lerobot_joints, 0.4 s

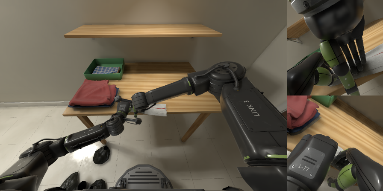R joints 96 10 -114 105 -122 69 -65, 442 44 26, -12 14 -98, 99 -11 -14, 42, tips 15 18 125, 21 75 125, 4 75 125, -13 76 122, -27 78 109. L joints 33 37 -66 121 -17 -70 81, 489 86 17, 50 -15 -85, -86 -2 -50, 0, tips 16 -43 125, 24 -54 127, 3 -45 125, -13 -47 122, -28 -49 110. Torso joints 322. Base. Head 0 46. Camera 102 1 532, 70 0 -72, 0 -100 0
{"right_j1.pos": 96.4, "right_j2.pos": 10.1, "right_j3.pos": -113.7, "right_j4.pos": 104.7, "right_j5.pos": -121.8, "right_j6.pos": 68.7, "right_j7.pos": -65.4, "right_grip.pos": 43, "right_thumb_x.pos": 15.0, "right_thumb_y.pos": 18.3, "right_thumb_z.pos": 124.5, "right_index_x.pos": 21.0, "right_index_y.pos": 75.3, "right_index_z.pos": 125.3, "right_middle_x.pos": 4.1, "right_middle_y.pos": 74.8, "right_middle_z.pos": 125.2, "right_ring_x.pos": -12.7, "right_ring_y.pos": 75.9, "right_ring_z.pos": 121.5, "right_little_x.pos": -27.0, "right_little_y.pos": 77.7, "right_little_z.pos": 108.7, "left_j1.pos": 33.0, "left_j2.pos": 37.3, "left_j3.pos": -65.8, "left_j4.pos": 121.0, "left_j5.pos": -17.4, "left_j6.pos": -69.7, "left_j7.pos": 80.6, "left_grip.pos": 0, "left_thumb_x.pos": 15.9, "left_thumb_y.pos": -43.1, "left_thumb_z.pos": 124.6, "left_index_x.pos": 23.8, "left_index_y.pos": -53.7, "left_index_z.pos": 126.5, "left_middle_x.pos": 2.7, "left_middle_y.pos": -45.2, "left_middle_z.pos": 124.6, "left_ring_x.pos": -12.8, "left_ring_y.pos": -47.0, "left_ring_z.pos": 121.5, "left_little_x.pos": -28.1, "left_little_y.pos": -48.8, "left_little_z.pos": 109.5, "t1.pos": 321.7, "forward.pos": 0.0, "left.pos": 0.0, "turn_left.pos": 0.0, "pan.pos": -0.1, "tilt.pos": 45.8}

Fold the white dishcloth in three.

{"right_j1.pos": 96.3, "right_j2.pos": 10.3, "right_j3.pos": -113.8, "right_j4.pos": 104.1, "right_j5.pos": -121.8, "right_j6.pos": 68.3, "right_j7.pos": -65.9, "right_grip.pos": 44, "right_thumb_x.pos": 15.1, "right_thumb_y.pos": 17.8, "right_thumb_z.pos": 124.2, "right_index_x.pos": 21.0, "right_index_y.pos": 75.4, "right_index_z.pos": 125.3, "right_middle_x.pos": 3.4, "right_middle_y.pos": 75.0, "right_middle_z.pos": 125.2, "right_ring_x.pos": -12.8, "right_ring_y.pos": 76.2, "right_ring_z.pos": 121.4, "right_little_x.pos": -27.0, "right_little_y.pos": 77.7, "right_little_z.pos": 108.7, "left_j1.pos": 32.9, "left_j2.pos": 37.3, "left_j3.pos": -65.9, "left_j4.pos": 120.6, "left_j5.pos": -17.3, "left_j6.pos": -69.5, "left_j7.pos": 80.7, "left_grip.pos": 0, "left_thumb_x.pos": 18.7, "left_thumb_y.pos": -72.4, "left_thumb_z.pos": 109.9, "left_index_x.pos": 19.3, "left_index_y.pos": -35.8, "left_index_z.pos": 118.8, "left_middle_x.pos": 4.6, "left_middle_y.pos": -38.8, "left_middle_z.pos": 120.9, "left_ring_x.pos": -12.8, "left_ring_y.pos": -47.8, "left_ring_z.pos": 121.5, "left_little_x.pos": -27.5, "left_little_y.pos": -49.3, "left_little_z.pos": 109.1, "t1.pos": 321.6, "forward.pos": 0.0, "left.pos": 0.0, "turn_left.pos": 0.0, "pan.pos": -0.1, "tilt.pos": 45.9}
